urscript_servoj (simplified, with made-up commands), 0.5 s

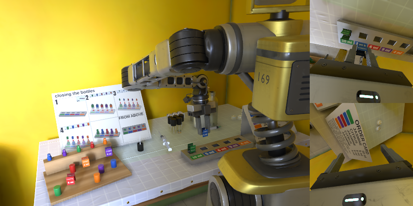R joints 36 57 -33 114 58 -88 -62, 467 -290 981, 36 7 -93, 91 17 37, 110. L joints 66 31 -92 102 -101 81 -92, 350 80 859, -20 -6 -98, 29 -96 0, 29. Torso joints 473. Base. Camera -532 367 1293, 94 -9 -31, -11 -99 -4
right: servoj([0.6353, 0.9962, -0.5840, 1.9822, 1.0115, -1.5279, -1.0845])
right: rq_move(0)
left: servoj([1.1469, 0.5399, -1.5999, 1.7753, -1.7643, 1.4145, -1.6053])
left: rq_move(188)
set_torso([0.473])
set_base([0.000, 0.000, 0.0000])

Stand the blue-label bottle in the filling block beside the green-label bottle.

right: servoj([0.6344, 0.9967, -0.5834, 1.9818, 1.0124, -1.5266, -1.0852])
left: servoj([1.1136, 0.5169, -1.6197, 1.7268, -1.7959, 1.3773, -1.6265])
left: rq_move(202)
set_base([0.000, 0.000, 0.0004])
